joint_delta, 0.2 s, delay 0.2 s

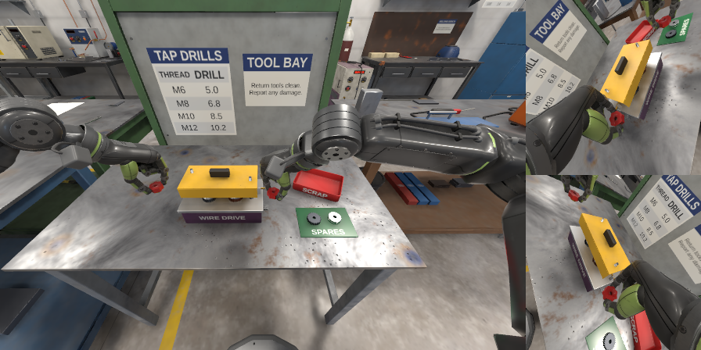R joints 103 37 -85 120 78 -70 49, 418 -26 1004, 1 1 -100, 77 64 1, 13, tips 15 27 124, 15 66 126, 7 44 65, -10 41 58, -21 40 53. L joints 102 76 -82 116 99 -69 3, 432 272 1012, 1 0 -100, -78 63 -1, 13, tips 15 -26 124, 15 -66 126, 7 -44 64, -10 -41 57, -21 -41 52. Torso joints 340. Base. Head 0 40. Camera 106 1 1318, 77 0 -64, 0 -100 0

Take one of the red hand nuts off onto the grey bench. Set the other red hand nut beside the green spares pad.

R416554429604340529602487t501517495i503483495m500501498r499501499l500501499 L402615450595416619507487t500483495i503519494m500499499r499499499l500499499 B500500500
